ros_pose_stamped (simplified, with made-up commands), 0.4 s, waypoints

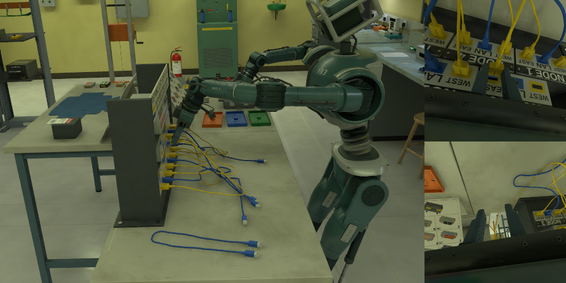R 421 -369 1055, 56 15 -81, -26 97 0, 35. L 646 126 1057, 46 0 -89, -1 100 0, 23. Base. Camera 495 1583 1615, 1 -93 -37, -100 0 -3
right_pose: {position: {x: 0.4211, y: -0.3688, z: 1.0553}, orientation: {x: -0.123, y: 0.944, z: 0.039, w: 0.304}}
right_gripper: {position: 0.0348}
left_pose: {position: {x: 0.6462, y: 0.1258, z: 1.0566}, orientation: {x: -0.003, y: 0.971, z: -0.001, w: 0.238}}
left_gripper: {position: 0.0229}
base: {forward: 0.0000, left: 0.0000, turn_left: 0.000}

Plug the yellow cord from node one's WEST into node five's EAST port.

right_pose: {position: {x: 0.4209, y: -0.3686, z: 1.0553}, orientation: {x: -0.118, y: 0.944, z: 0.039, w: 0.305}}
left_pose: {position: {x: 0.6582, y: 0.1258, z: 1.0566}, orientation: {x: -0.003, y: 0.971, z: 0.000, w: 0.238}}
left_gripper: {position: 0.0000}
base: {forward: 0.0003, left: 0.0006, turn_left: 0.000}
